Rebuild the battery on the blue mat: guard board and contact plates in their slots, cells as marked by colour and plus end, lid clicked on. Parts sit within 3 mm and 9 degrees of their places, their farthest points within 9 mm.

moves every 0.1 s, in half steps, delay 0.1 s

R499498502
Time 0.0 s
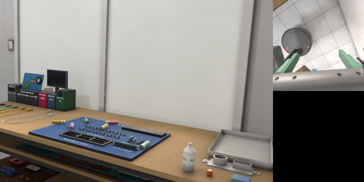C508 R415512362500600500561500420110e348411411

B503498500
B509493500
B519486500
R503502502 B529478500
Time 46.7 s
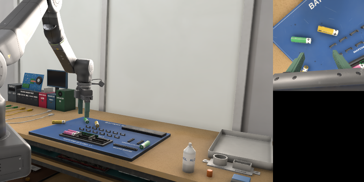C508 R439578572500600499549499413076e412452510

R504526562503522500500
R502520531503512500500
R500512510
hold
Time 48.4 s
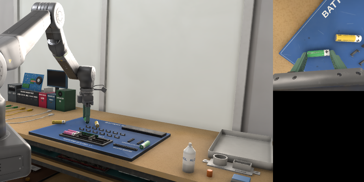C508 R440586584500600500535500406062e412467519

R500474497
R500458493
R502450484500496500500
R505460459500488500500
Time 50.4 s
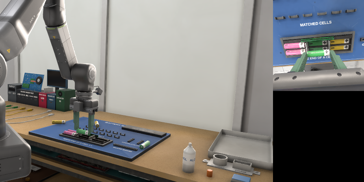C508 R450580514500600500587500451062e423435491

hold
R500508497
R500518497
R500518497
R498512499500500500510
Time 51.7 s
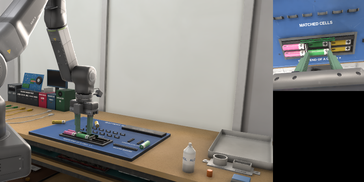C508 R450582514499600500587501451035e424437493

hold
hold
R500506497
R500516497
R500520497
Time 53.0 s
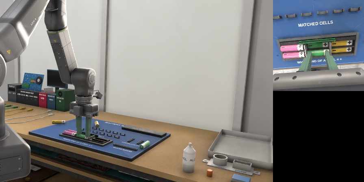C508 R450584514500600500587500451035e425439494

R512454497500510500540
R541454488500530500540
R577472482500554500540
R611488477500578500540
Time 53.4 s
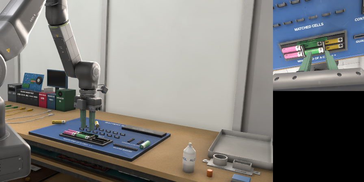C508 R459576512500600500574500433056e428434488

R632496473500592500521
R641500470500600500500
R643502468501600498500
R639508470500598497500
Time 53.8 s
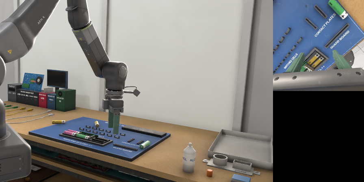C508 R488576506499600500512500401077e446439482

R632516473498594499500
R605526478500574500500
R572528483501552498500
R534520490500528497500
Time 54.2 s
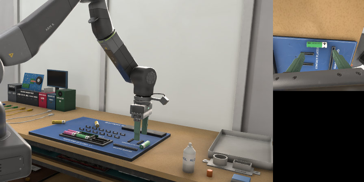C508 R511581501499600500458500409077e460448479

R511512498
hold
hold
hold
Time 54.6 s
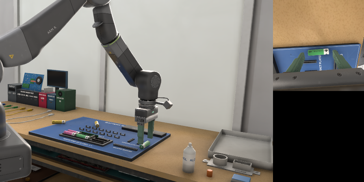C508 R513583501500600500454500411077e461450479

hold
hold
hold
R496500499
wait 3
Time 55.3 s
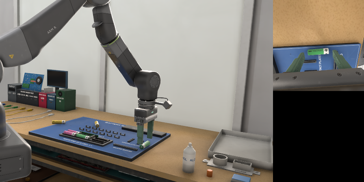C508 R512583501500600500454500411077e461450479

R500504500
R500512500
R498514499
R498510499500500500480
R498504499
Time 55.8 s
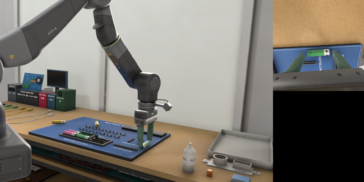C508 R512586501500600500454500411077e462452480

hold
hold
hold
hold
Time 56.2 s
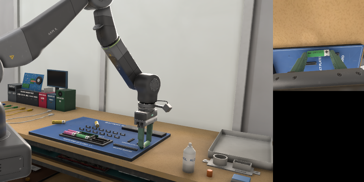C508 R512586501500600500454500411062e462452480

R498498499500500500493
R498488499
R498474499
R496458499500498500500
R486452502500490500500
R457460511500470500500
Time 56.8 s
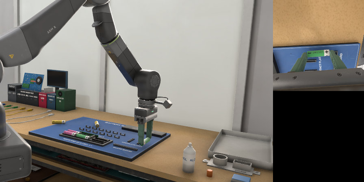C508 R512580501500600500456500410062e459447478

R423476520500446500500
R391490529500422500500
R372496535500408500500
R363498538502402501500
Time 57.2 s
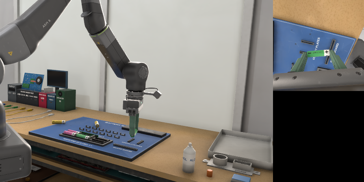C508 R494576506500600500499500400062e446439482

R361500537500400503500
R364506536499400502500
R372510535500406500500
R398516527502426501500
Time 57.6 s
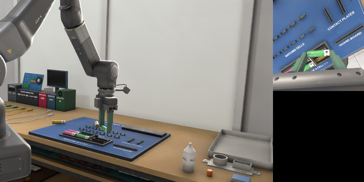C508 R465577515500600499567499425062e429436489

R430518518502448501500
R464514508502472501500
R487506501
R500502497
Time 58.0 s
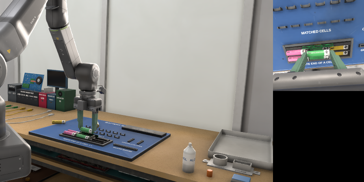C508 R452580519500600500587500451062e424437493

hold
hold
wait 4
R501498496
hold
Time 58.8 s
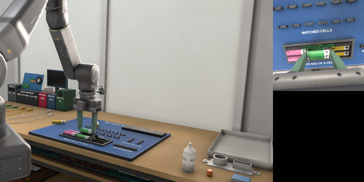C508 R452580519500600500587500451062e424437493

hold
hold
R500506497
R500516497
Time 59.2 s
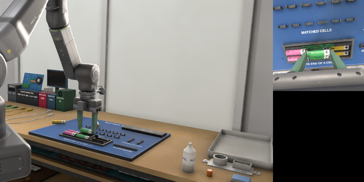C508 R453581518500600500587500451062e424437493

R500518497
R500514497500500500510
R500506497500500500508
hold
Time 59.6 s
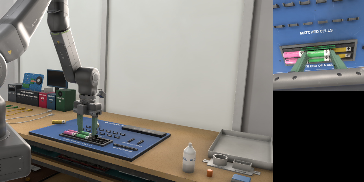C508 R453584518500600500587500451062e425440495

hold
R498498499
hold
R500496497
R500490497
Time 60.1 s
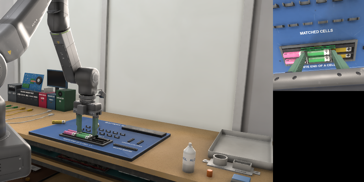C508 R453584519500600500587500451070e425440495

R500482497
R498486499
hold
hold
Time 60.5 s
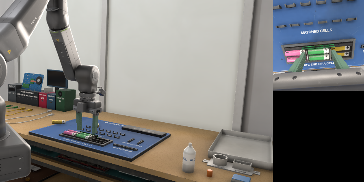C508 R453581519500600500587500451070e425438494

R500498497500500500465
hold
hold
hold
hold
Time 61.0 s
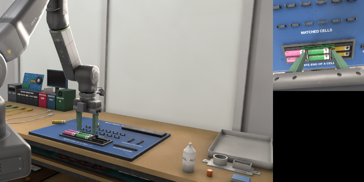C508 R453581519500600500587500451053e425438494

hold
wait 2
R500500497
R500506497
R500514497
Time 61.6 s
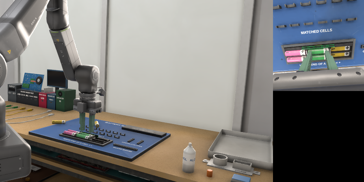C508 R453582519500600500587500451035e425438494

R500520500
R500520500
R500518497
R500524497
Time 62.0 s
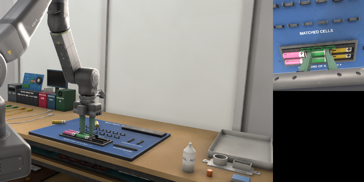C508 R453584519500600500587500451035e426440496

R500526497
hold
hold
R500514497
R498498499
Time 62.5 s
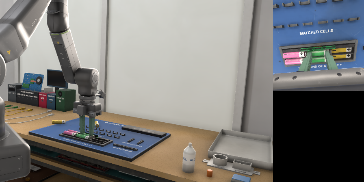C508 R453584519500600501587500451035e426440496

R497476500499498502500
R491454506500496500540
R474454525500490500540
R456472547500482500540
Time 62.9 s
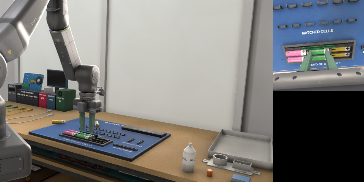C508 R451578520500600500588500453035e422436492

R438488571500474500540
R426496584500470500540
R419498590500468500523
R418498591502468501500
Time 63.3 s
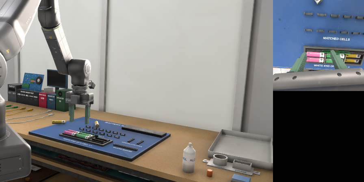C508 R438576536500600499596500471076e411438498

R419500590502468501500
R419500590502468501500
R420508588500468500500
R426516584502470501500
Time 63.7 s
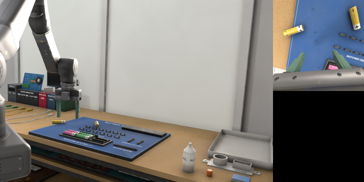C508 R421576556500600500600500494076e399445506

R441526566502476501500
R460528545502484501500
R479520522502492501500
R494510505
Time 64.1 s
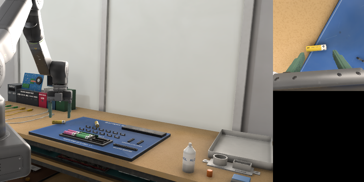C508 R410581569500600499600500509076e394451511

hold
R500500497500500500500
hold
hold
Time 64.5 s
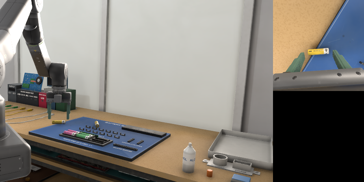C508 R409583570500600500599500511076e394453512

R500506497
R500512497
R501514498
R500510500501500498480
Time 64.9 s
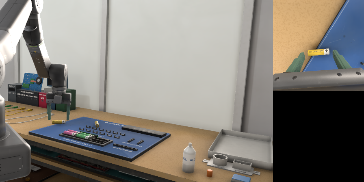C508 R409585570500600500599500510076e394454513

hold
hold
R500498497
R500496497
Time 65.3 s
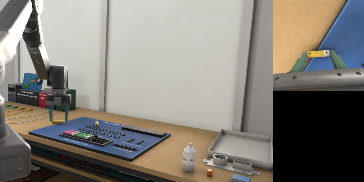C508 R409586570500600500599500510062e394455514

R500486497
R500474497500500500493
R502460494
R508452489500502500500
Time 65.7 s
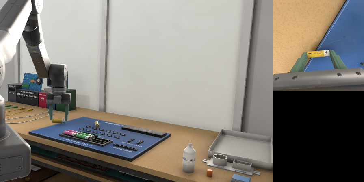C508 R409583570500600500599500510062e394452511

R526458467500508500500
R549474444500516500500
R570488422500522500500
R580496408500524500500
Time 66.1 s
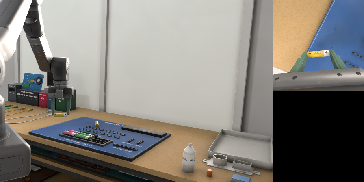C508 R416575562500600500600500502062e399444505

R585498401500526500500
R586498400500528500500
R586498400498528499500
R586498400498526499500
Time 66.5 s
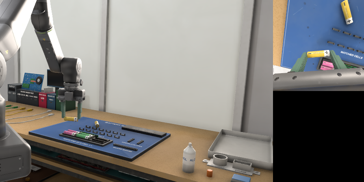C508 R434575541500600501598500483062e411437497

R586500400500526500500
R587500402500528500500
R584506403498528499500
R580510408498524499500
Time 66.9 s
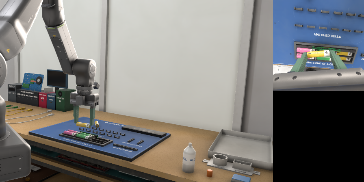C508 R451576522499600501594501466062e421435491

R565514426500520500500
R545516449500514500500
R522514474498506499500
R505508489
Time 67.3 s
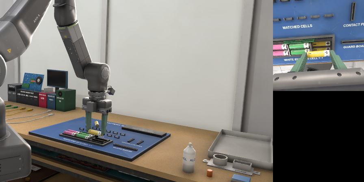C508 R465579506499600500587501451062e434436486

hold
hold
hold
R500508500
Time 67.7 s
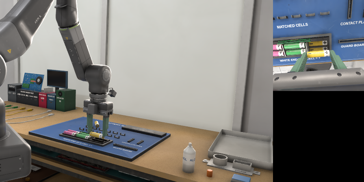C508 R465580505500600500587500451062e434436486

R500518500500502500500
R500518500
R500512497501500498510
R500506497501500498508
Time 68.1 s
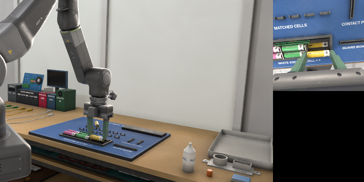C508 R465583506500600500587500451062e436439489

hold
hold
hold
hold
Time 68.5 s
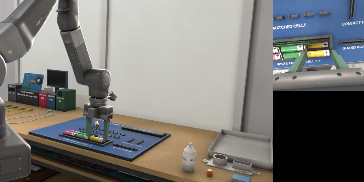C508 R465584506500600500587500451070e436439489

R498496499
R498490499
R498482496
R498486496
hold
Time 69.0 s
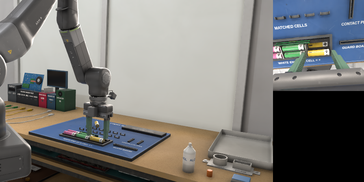C508 R465581505500600500587500451070e435437487

hold
R500498500500500500465
hold
R500498497
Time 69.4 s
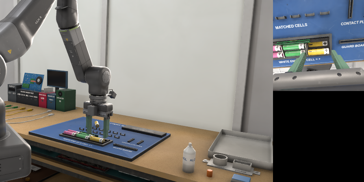C508 R465581506500600500587500451070e435437487

hold
hold
hold
R498504499
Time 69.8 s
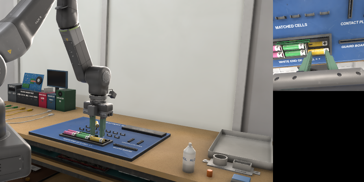C508 R465581505500600500587500451035e435437487

R498512499
R498518499
R500520497
R500520497
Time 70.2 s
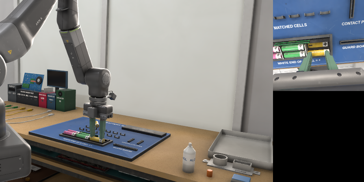C508 R465584505500600500587500451035e436439489

R500522497
R500526497
hold
hold
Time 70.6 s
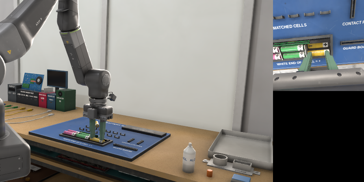C508 R465584505500600500587500451035e436439490

R500514497
R498498499
R499476502500502500500
R497454510500506500540
